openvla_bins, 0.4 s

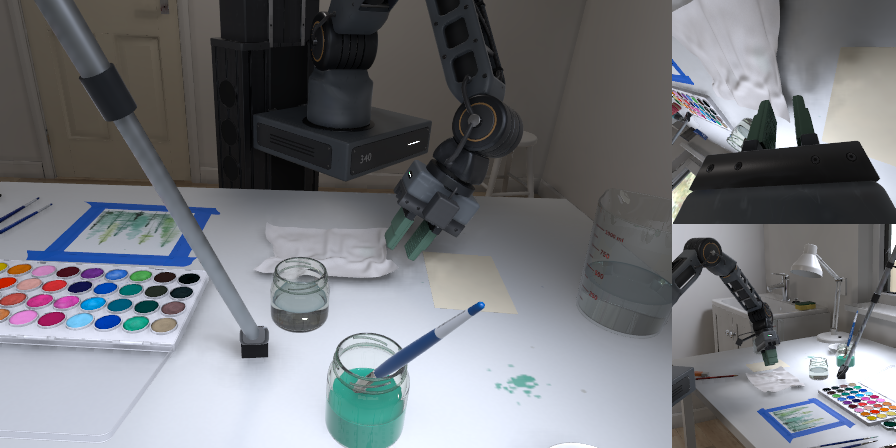R 94 25 683, -52 78 36, 86 46 23, 24. Camera 358, 5 -90 -43

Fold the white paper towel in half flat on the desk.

119 142 135 128 126 129 57
